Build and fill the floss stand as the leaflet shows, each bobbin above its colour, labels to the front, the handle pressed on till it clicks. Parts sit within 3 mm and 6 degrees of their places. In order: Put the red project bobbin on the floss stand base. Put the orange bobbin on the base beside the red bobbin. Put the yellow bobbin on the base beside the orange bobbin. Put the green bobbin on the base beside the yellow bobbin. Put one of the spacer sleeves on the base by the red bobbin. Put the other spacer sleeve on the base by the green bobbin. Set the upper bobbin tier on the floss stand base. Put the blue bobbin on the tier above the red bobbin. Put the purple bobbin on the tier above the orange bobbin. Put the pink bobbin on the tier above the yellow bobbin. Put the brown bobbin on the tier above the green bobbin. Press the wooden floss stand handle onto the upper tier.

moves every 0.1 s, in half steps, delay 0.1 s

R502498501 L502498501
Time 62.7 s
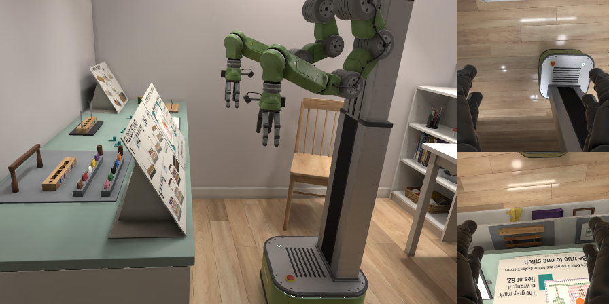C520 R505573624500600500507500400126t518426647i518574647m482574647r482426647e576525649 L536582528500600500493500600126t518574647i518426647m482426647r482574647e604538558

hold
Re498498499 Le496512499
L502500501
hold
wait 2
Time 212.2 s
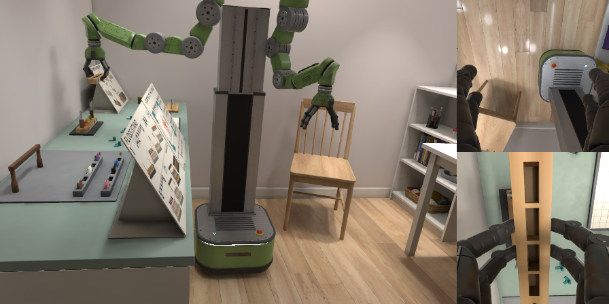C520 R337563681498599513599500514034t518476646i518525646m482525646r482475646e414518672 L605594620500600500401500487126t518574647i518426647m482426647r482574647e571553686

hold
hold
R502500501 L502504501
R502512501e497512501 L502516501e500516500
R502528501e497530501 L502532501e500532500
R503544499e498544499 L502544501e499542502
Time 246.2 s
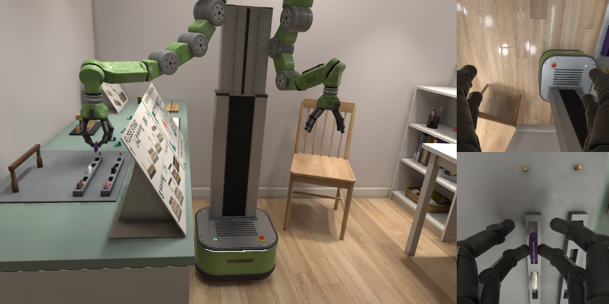C520 R381605553500600500599500515041t518472647i518528647m482512648r482489647e433534610 L607593606500600500401500486126t518574647i518426647m482426647r482574647e573552672

R488478530
R478474545502500501500
R469472559
R462468570503500499500
R456468581504500500500
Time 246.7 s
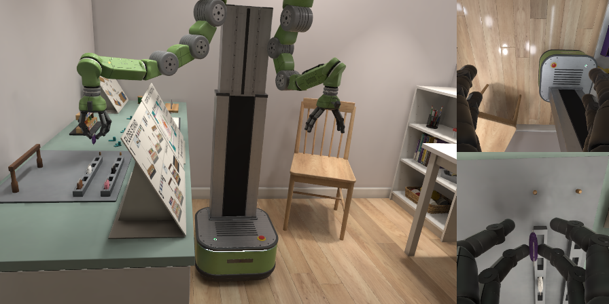C520 R374599565499600501599500515041t518472647i518528647m482512648r482489647e432535617 L607593606500600500401500486126t518574647i518426647m482426647r482574647e573552672

R453466588
R451468592504500500500
R448468593504500500500
R449468591504500500500
R451468592506500501500
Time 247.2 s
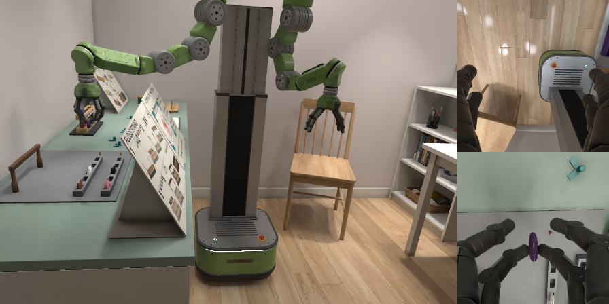C520 R360590589499600504599500515041t518472647i518528647m482512648r482489647e427534627 L607593606500600500401500486126t518574647i518426647m482426647r482574647e573552672

R450470594
R451472592504500500500e474474532
R449470591504500502500
R449472591504500502500
R450474594504500500500
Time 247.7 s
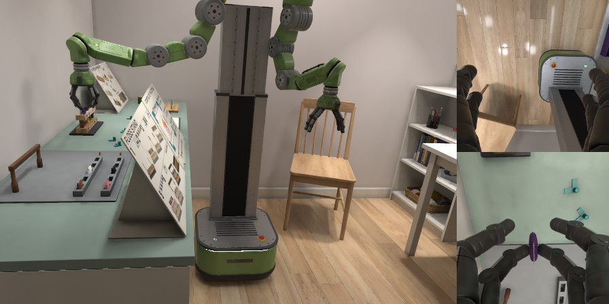C520 R347583613499600507599500515041t518472647i518528647m482512648r482489647e419528636 L607593606500600500401500486126t518574647i518426647m482426647r482574647e573552672

R450472594506500501500
R452476590
R456480581504500502500
R462480573
R469486560504500502500
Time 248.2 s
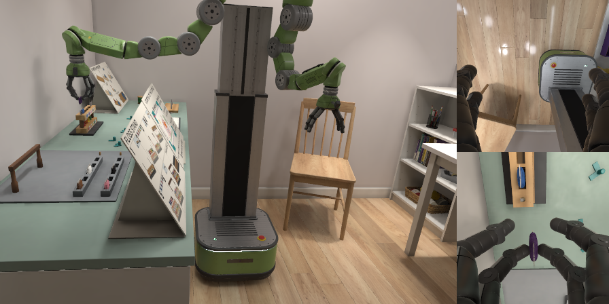C520 R334578636499599510599500515041t518472647i518528647m482512648r482489647e410521644 L607593606500600500401500486126t518574647i518426647m482426647r482574647e573552672

R473490551
R482496538
R488500525
R496500513
hold
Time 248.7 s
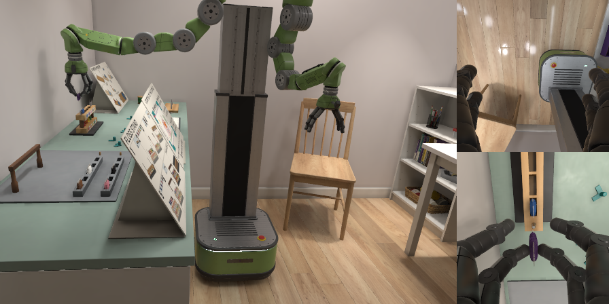C520 R328577645498599512599500515041t518472647i518528647m482512648r482489647e406518648 L607593606500600500401500486126t518574647i518426647m482426647r482574647e573552672

hold
R503498499502500501500
hold
hold
hold
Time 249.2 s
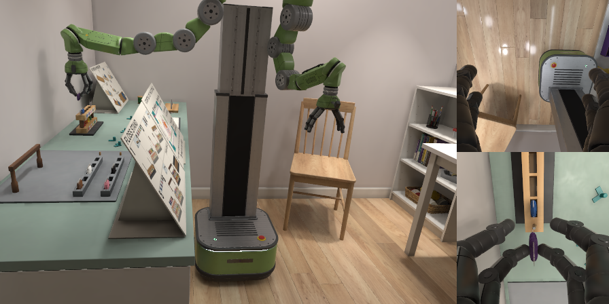C520 R328577645498599513599500515041t518472647i518528647m482512648r482489647e406518648 L607593606500600500401500486126t518574647i518426647m482426647r482574647e573552672

B491500500
B476500500
B463500500
B458500499
B461500499
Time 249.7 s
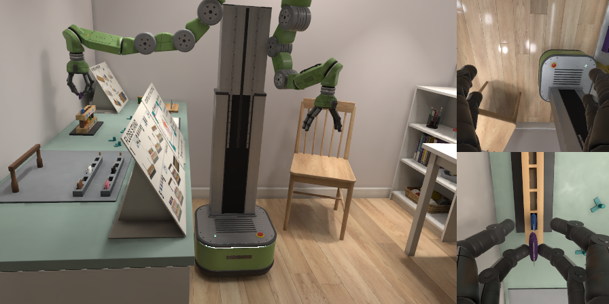C520 R327577658498599513599500515041t518472647i518528647m482512648r482489647e404518661 L605593619500600500401500486126t518574647i518426647m482426647r482574647e571551686

B472500499
B488500500
hold
hold
hold
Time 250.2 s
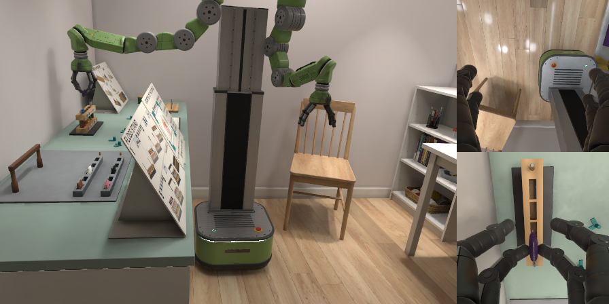C520 R326577664498599513599500515041t518472647i518528647m482512648r482489647e404518668 L604593626500600500401500486126t518574647i518426647m482426647r482574647e571552692

R501498512
hold
hold
hold
L503502495
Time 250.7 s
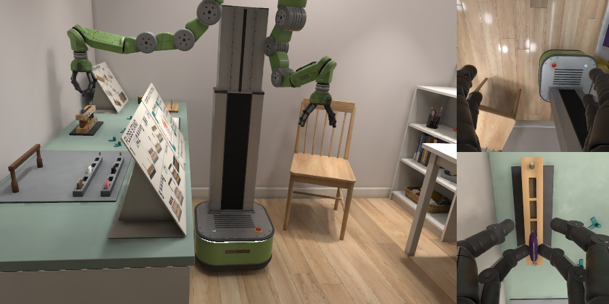C520 R325577667498599512599500515041t518472647i518528647m482512648r482489647e404518668 L604593628500600499401500486126t518574647i518426647m482426647r482574647e570552692

hold
R504500497 L502504496
R502510501e498510499 L502512501e499512502
R502526505e498528499 L502526505e500528500
R502540505e498540499 L502542505e499542502
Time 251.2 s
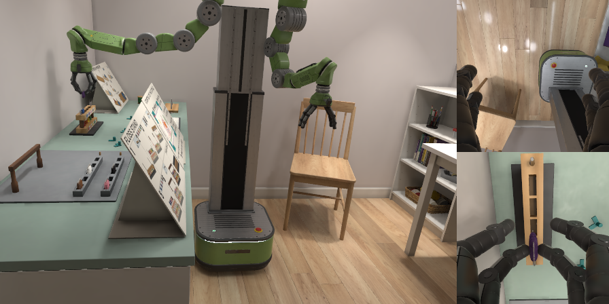C520 R326580665498599513599500515041t518472647i518528647m482512648r482489647e404521668 L604596626500600500401500486126t518574647i518426647m482426647r482574647e570554692

R501548503e500546500 L502550501e499546502
R503546499e498546499 L503548499e500546500
R503538499e500542500 L503540499e500544500
R503522499e498528499 L502524501e500530500
hold
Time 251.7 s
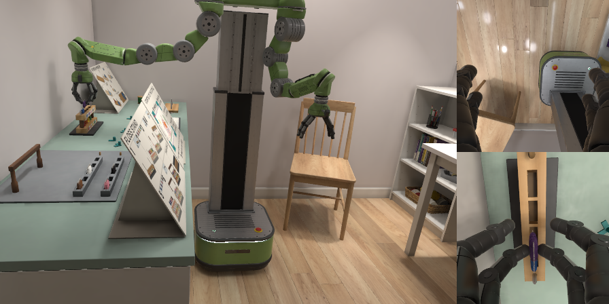C520 R326591665498599513599500515041t518472647i518528647m482512648r482489647e404532668 L604607626500600500401500486126t518574647i518426647m482426647r482574647e570566692

hold
R503498504
L502502501
hold
R502500501
R502506501500500496500
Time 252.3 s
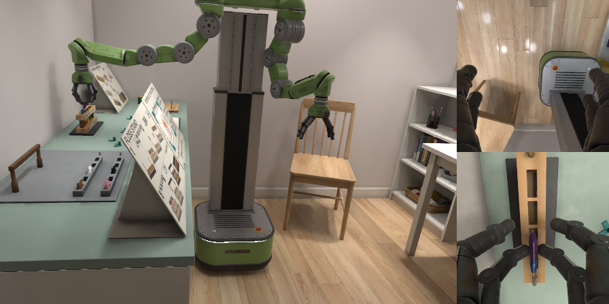C520 R326591666498599513599500515041t518472647i518528647m482512648r482489647e404532668 L604607627500600500401500486126t518574647i518426647m482426647r482574647e570566692

R503508499501502494500
R503506499
R501504498500500500500
R502504496
R504504497
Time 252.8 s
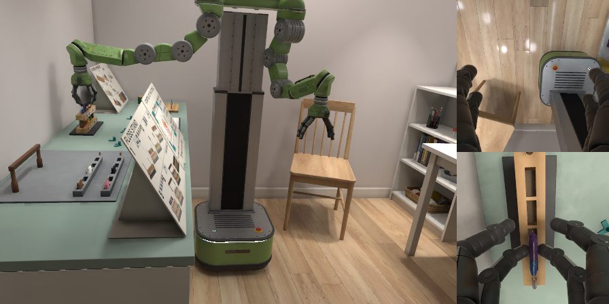C520 R326593665501599513599497515041t518472647i518528647m482512648r482489647e402530667 L604607627500600500401500486126t518574647i518426647m482426647r482574647e570566692

hold
hold
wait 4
R503498504
hold
hold
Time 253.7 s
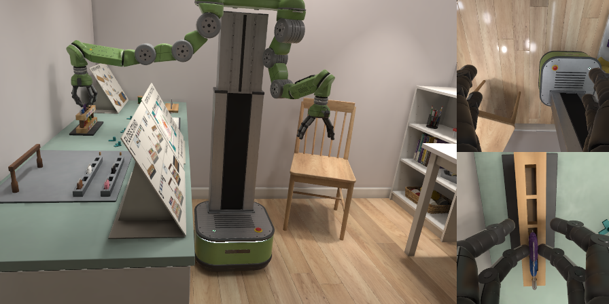C520 R326594665501599513599497515041t518472647i518528647m482512648r482489647e402531668 L604607627500600500401500486126t518574647i518426647m482426647r482574647e570566692

hold
R502500501
R502504501
R500508504494500499500
R501512507489500499500
R502514510485500499500
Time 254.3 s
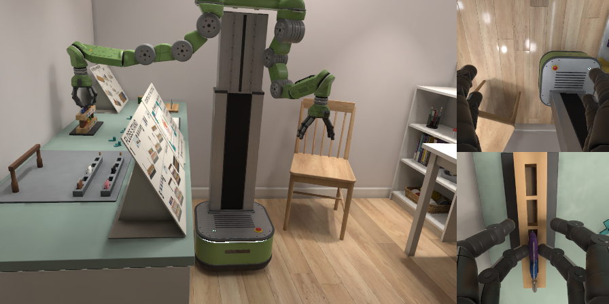C520 R326596665501600509599497515041t518472647i518528647m482512648r482489647e401531669 L604607626500600500401500486126t518574647i518426647m482426647r482574647e570566692

R502514510483500498500
R501508507487500498500
hold
hold
hold
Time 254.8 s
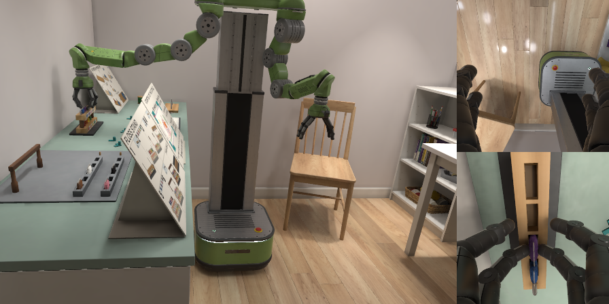C520 R325598666502600501599497515041t518472647i518528647m482512648r482489647e401532672 L604607627500600500401500486126t518574647i518426647m482426647r482574647e570566692

Rm500493497r500507497
Rm500499500r500501500
Rt500499500i500501500m500501500r500499500
Rt500498500i500502500m500501500r500498500
Rt500497500i500503500m500502500r500498500
Rt500496500i500504500m500503500r500497500
Rm500504500r500496500
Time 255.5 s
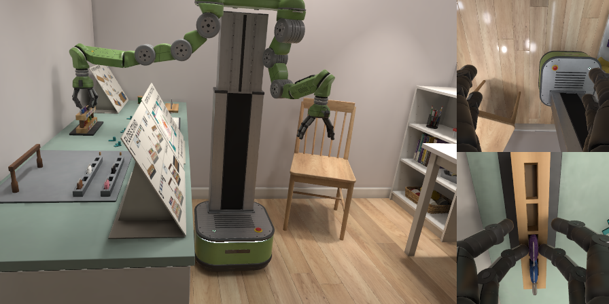C520 R325598666502600501599498515046t518469647i518531647m482515648r482486647e401532672 L604607627500600500401500486126t518574647i518426647m482426647r482574647e570566692

Rt500499500i500501500m500506499r500493499
R502496501t500502500i500499500m500510499r500489499 L502498501
R502488501t500504500i500497500m500511499r500489500e498488499 L502490501e500490500
R502474501t500504500i500496500r500492500e498474499 L502476501e499474502
R504458502m500504500e498460499 L502462501e499460502
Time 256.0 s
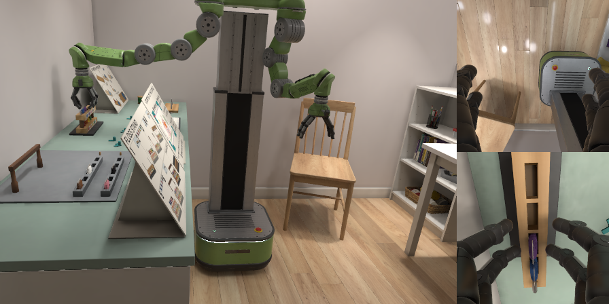C520 R325596666502600501599498515043t518471647i518530647m482527647r482474647e401529672 L604604626500600500401500486126t518574647i518426647m482426647r482574647e570563692

R504446502e500452500 L501450503e500452500
R504440502e498448499 L502442501e500448500
R502444501e498450499 L502446501e500450500
R502454501e498454499 L502456501e500454500
R502458501e498456499 L502460501e499458502
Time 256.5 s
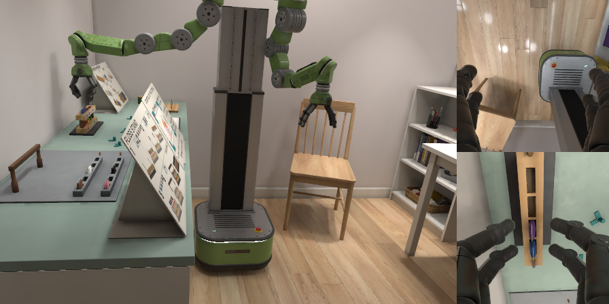C520 R325582666502600501599498515040t518472647i518528647m482528647r482472647e401517672 L604591627500600500401500486126t518574647i518426647m482426647r482574647e570550692

R502466501e498458499 L502468501e499462502
R502480501e498470499 L502482501e499476502
R504492502
hold
hold
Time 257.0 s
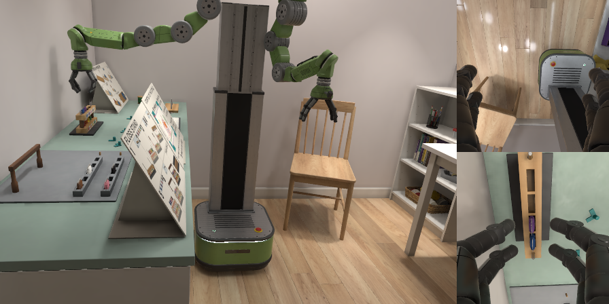C520 R326578666502600501599497515040t518472647i518528647m482528647r482472647e401511672 L604586627500600500401500486126t518574647i518426647m482426647r482574647e570545692

hold
hold
B503500500
B511500500
B522500500
B532500500
